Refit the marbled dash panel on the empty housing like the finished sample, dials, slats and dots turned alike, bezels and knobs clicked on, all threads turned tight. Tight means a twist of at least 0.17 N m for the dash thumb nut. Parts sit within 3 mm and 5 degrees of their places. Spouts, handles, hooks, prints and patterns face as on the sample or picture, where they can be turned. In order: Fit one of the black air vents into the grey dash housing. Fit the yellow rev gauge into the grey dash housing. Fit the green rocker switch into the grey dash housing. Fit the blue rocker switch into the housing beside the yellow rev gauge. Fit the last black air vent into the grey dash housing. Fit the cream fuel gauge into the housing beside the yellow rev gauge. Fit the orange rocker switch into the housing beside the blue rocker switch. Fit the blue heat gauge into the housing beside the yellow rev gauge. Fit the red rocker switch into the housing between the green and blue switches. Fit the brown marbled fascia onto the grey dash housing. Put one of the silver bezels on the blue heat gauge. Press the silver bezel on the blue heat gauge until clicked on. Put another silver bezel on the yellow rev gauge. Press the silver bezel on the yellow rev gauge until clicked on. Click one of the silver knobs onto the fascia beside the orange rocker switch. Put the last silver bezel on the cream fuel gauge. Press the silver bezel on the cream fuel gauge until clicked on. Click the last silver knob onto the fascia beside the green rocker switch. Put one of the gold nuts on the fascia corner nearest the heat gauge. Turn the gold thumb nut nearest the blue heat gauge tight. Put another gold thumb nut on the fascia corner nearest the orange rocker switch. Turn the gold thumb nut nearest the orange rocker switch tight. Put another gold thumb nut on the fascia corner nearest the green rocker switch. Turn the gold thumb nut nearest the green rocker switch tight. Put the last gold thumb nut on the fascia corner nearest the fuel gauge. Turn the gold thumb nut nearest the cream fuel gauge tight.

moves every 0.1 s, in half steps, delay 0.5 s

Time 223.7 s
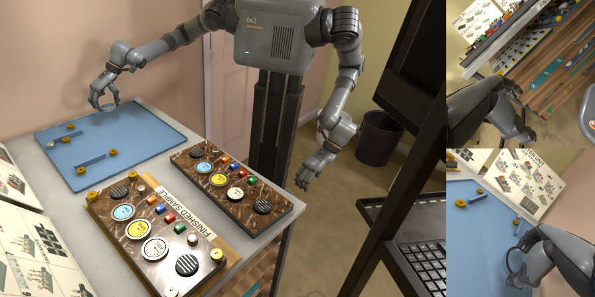C536 R389642510497600498423496437055t517504624i526576625m506576624r487541561e460597601 L584687456500600500583500556079t517502623i528406624m506405625r483404621e635609545

R592500420
R591500422500498498500
R589500423
R591500422500500498500e489534413
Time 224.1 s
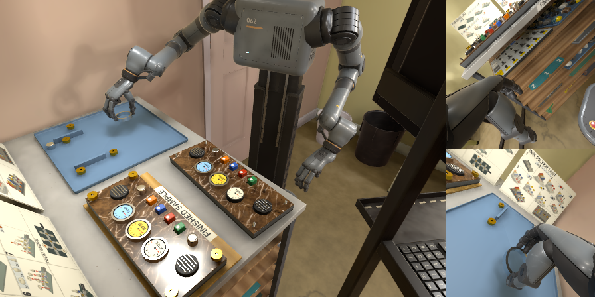C536 R409642492497600498422497437055t517504624i526576625m506576624r487541558e458603595 L584687456500600500583500556079t517502623i528406624m506405625r483404621e635609545

R591500422e495534405
R594500420500500498500e504536398
R594500420
R594500418
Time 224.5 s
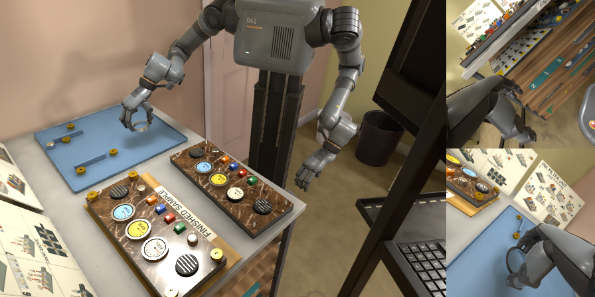C536 R429642475497600498423497437055t517504624i526576625m506576624r487542557e454611581 L584687456500600500583500556079t517502623i528406624m506405625r483404621e635609545

R594500420500500498500
R595498421
R595498421e539506398
R596500419500498498500e543498401
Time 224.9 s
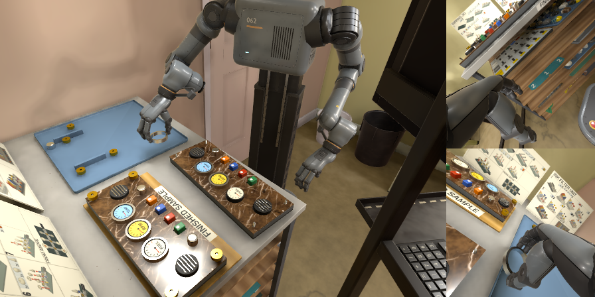C536 R449642458498600499422498437055t517504624i526576625m506576624r487542557e453619561 L584687456500600500583500556079t517502623i528406624m506405625r483404621e635609545

R594500420e550494405
R591500422e555490410
R591500424498500498500e544476413
R585498429e535466418
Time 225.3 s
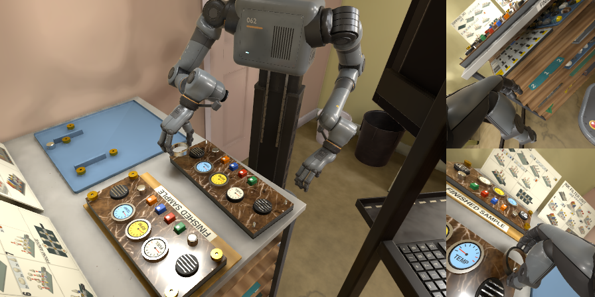C536 R469642441498600499422498437055t517504624i526576625m506576624r487542557e460624538 L584687456500600500583500556079t517502623i528406624m506405625r483404621e635609545

R578498435500500498500e541466427
R566500443
R558502451
R545506463
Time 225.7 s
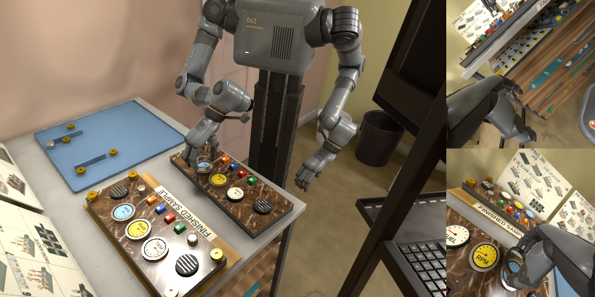C536 R489642424499600500423499437055t517504624i526576625m506576624r487542557e470623517 L584687456500600500583500556079t517502623i528406624m506405625r483404621e635609545

R532510474
R518514484
R510516492
R505512497
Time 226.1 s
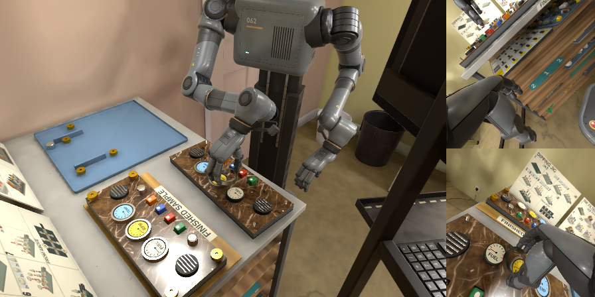C536 R506642409499600501422500437055t517504624i526576625m506576624r487542557e480616500 L584687456500600500583500556079t517502623i528406624m506405625r483404621e635609545

hold
hold
hold
hold
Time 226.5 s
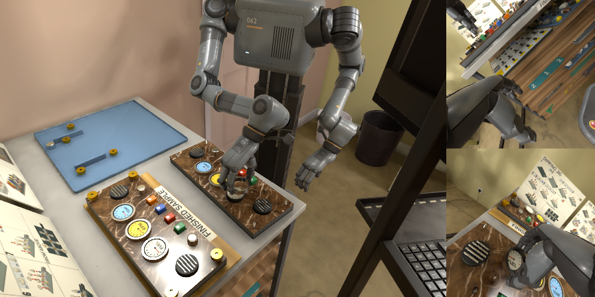C536 R514644403499600500422500437055t517504624i526576625m506576624r487542557e486613495 L584687456499600500583500556079t517502623i528406624m506405625r483404621e635609545

R500500500
R498500500
R495502497497500514500
R489502493495500523500
R491504494496500518500
R497506497
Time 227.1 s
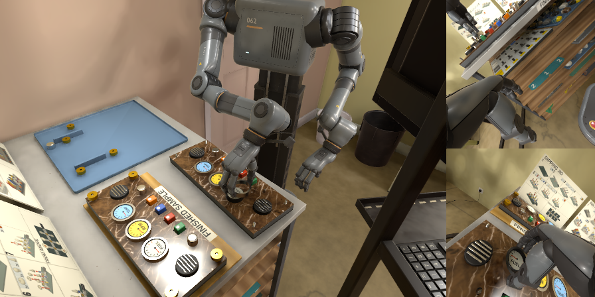C536 R515646403500600500423500437055t517504624i526576625m506576624r487542557e487613495 L584687456499600500583500556079t517502623i528406624m506405625r483404621e635609545

R498508500500500502500
R496508501
R491508502
R490506500
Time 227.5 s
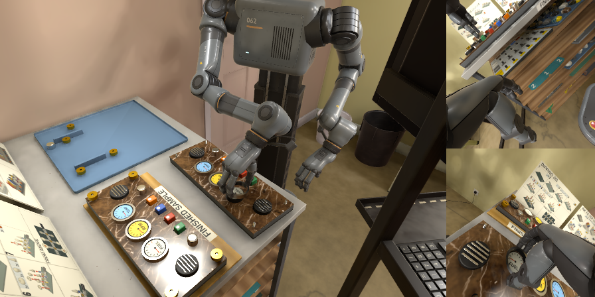C536 R513646401489599498423490437055t517504624i526576625m506576624r487542557e487612494 L584687456499600500583500556079t517502623i528406624m506405625r483404621e635609545

R494508501501500496500
R498510500500500492500
R498514500501500488500
R498514500501500488500
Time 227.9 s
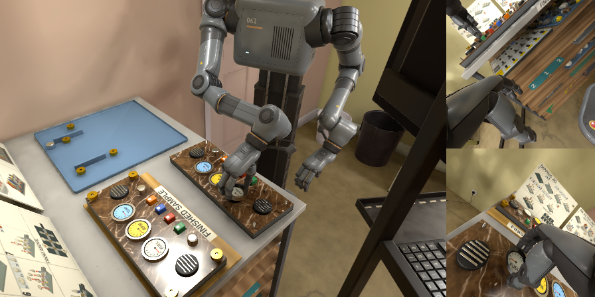C536 R512648401488599497423489437055t517504624i526576625m506576624r487542557e487612494 L584687456499600500583500556079t517502623i528406624m506405625r483404621e635609545

R500508500500500492500
R500506502
hold
hold
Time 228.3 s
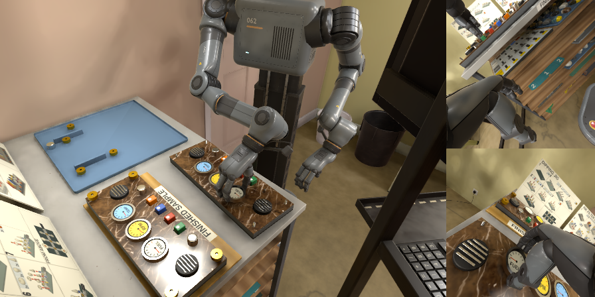C536 R511650401492600497423492437055t517504624i526576625m506576624r487542557e486613495 L584687456499600500583500556079t517502623i528406624m506405625r483404621e635609545

R500504500t501510500i500495499m500496499
R500500500t500501500i500501500m500500501
Rt500499500m500501500
Rt500499500i500502500m500502500
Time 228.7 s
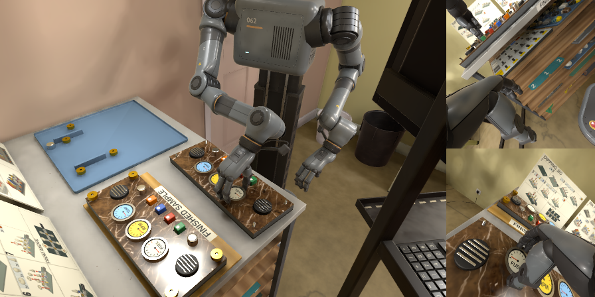C536 R511651401497600497423496437055t517504623i526576625m506575624r487542557e486614496 L584687456499600500583500556079t517502623i528406624m506405625r483404621e635609545

R500498502t500498500i500502500m500502500
R500494502t500498500i500503500m500503500
R502486502502500498500t500494500i501511500m500511500r500499503
R505480503503498495500t500497500i501511500m500512500r500498506e493492494
R507480504t500501500r500498507
R503484503503500497500t501504500r500499506
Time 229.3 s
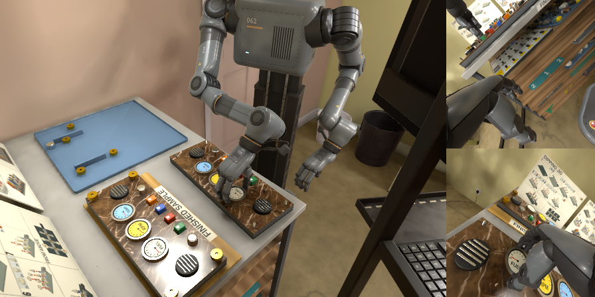C536 R511651401497600498422496437059t516502623i526578625m506577624r487542557e486614496 L584687456499600500583500556079t517502623i528406624m506405625r483404621e635609545

R503490503t500505500
Rt500503500r500500502
hold
R498500500
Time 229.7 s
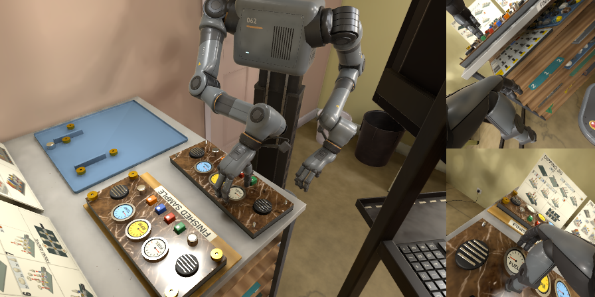C536 R512648402499600499423498436073t516497623i527587625m506587624r487541560e485613496 L584687456499600500583500556079t517502623i528406624m506405625r483404621e635609545

hold
hold
hold
hold
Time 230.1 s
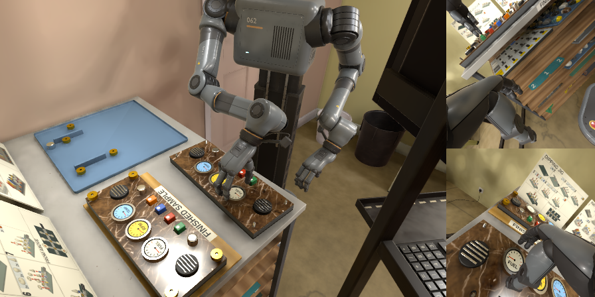C536 R512646402500600500423500436071t517502623i528590625m506590624r487540566e485613495 L584687456499600500583500556079t517502623i528406624m506405625r483404621e635609545

hold
R498498500t500507500i500495500m500494500
R498496500t500512500i499490500m500489500
R500496500t500507500i499494500m500493500
Rt501510500i500496500m500496500r500500499
Rt500501500m500499500r500500501
Rt500504500i500497500m500497500r500500501
R500508500t501517497i499489498m500490498r500500498
R500516500t500501500i500499500m500499500r500501500
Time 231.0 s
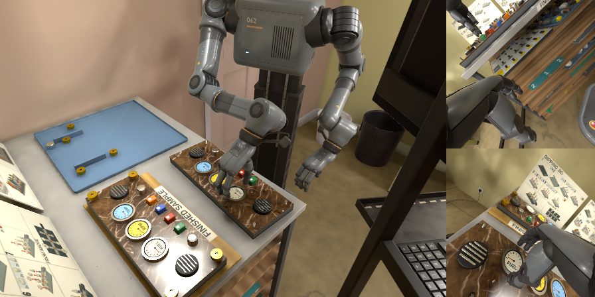C536 R512646402500600500423500436056t517510623i527583625m506583624r487540566e485613495 L584687456499600500583500556079t517502623i528406624m506405625r483404621e635609545

R500522502i500501500m500501500
R500526500t499491501m500504501r500500501
R500530500m500502501
R500536502t500494501m500503502
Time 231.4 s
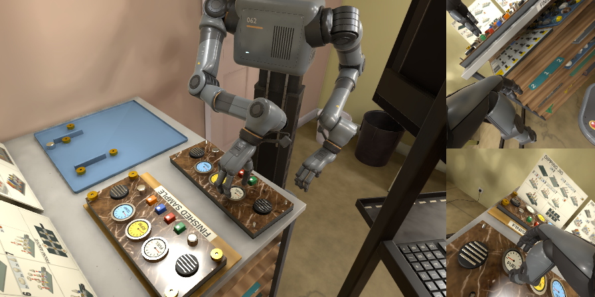C536 R512646402500600500423500436048t517515623i527580625m506580624r487540567e485612495 L584687456499600500583500556079t517502623i528406624m506405625r483404621e635609545

R500540502t500493501m500503502
R498542500t500491502m500503502
R498530500m500504502
R499504494500500500500t500491502i500499500m500504502
